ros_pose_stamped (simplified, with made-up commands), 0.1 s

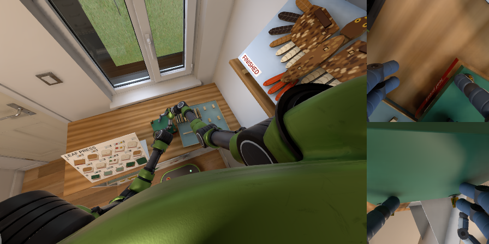R 524 0 868, -34 69 -64, -92 -37 9, 74, tips 0 -46 145, 12 48 146, -12 44 147. L 385 37 881, -3 -2 -100, 84 53 -4, 71, tips 0 43 146, 12 -45 146, -12 -45 147. Base. Head -20 64. Camera 87 -21 1771, 41 -14 -90, -34 -94 0
right_pose: {position: {x: 0.5236, y: -0.0001, z: 0.8685}, orientation: {x: -0.739, y: 0.522, z: 0.374, w: 0.204}}
right_gripper: {position: 0.0743}
right_thumb: {thumb_x: 0.0000, thumb_y: -0.0455, thumb_z: 0.1448}
right_index: {index_x: 0.0115, index_y: 0.0477, index_z: 0.1460}
right_middle: {middle_x: -0.0115, middle_y: 0.0441, middle_z: 0.1465}
left_pose: {position: {x: 0.3850, y: 0.0368, z: 0.8808}, orientation: {x: -0.483, y: -0.876, z: 0.018, w: 0.007}}
left_gripper: {position: 0.0709}
left_thumb: {thumb_x: 0.0000, thumb_y: 0.0432, thumb_z: 0.1455}
left_index: {index_x: 0.0115, index_y: -0.0449, index_z: 0.1464}
left_middle: {middle_x: -0.0115, middle_y: -0.0446, middle_z: 0.1468}
base: {forward: 0.0000, left: 0.0000, turn_left: 0.000}
head: {pan: -0.343, tilt: 1.125}

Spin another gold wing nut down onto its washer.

right_pose: {position: {x: 0.5185, y: -0.0006, z: 0.8568}, orientation: {x: -0.742, y: 0.522, z: 0.371, w: 0.197}}
right_gripper: {position: 0.0729}
right_thumb: {thumb_x: 0.0000, thumb_y: -0.0454, thumb_z: 0.1454}
right_index: {index_x: 0.0115, index_y: 0.0437, index_z: 0.1468}
right_middle: {middle_x: -0.0115, middle_y: 0.0440, middle_z: 0.1465}
left_pose: {position: {x: 0.4028, y: 0.0560, z: 0.8795}, orientation: {x: -0.480, y: -0.877, z: 0.018, w: 0.010}}
left_gripper: {position: 0.0719}
left_thumb: {thumb_x: 0.0000, thumb_y: 0.0436, thumb_z: 0.1460}
left_index: {index_x: 0.0115, index_y: -0.0452, index_z: 0.1465}
left_middle: {middle_x: -0.0115, middle_y: -0.0449, middle_z: 0.1468}
base: {forward: -0.0001, left: 0.0000, turn_left: 0.000}
head: {pan: -0.342, tilt: 1.125}
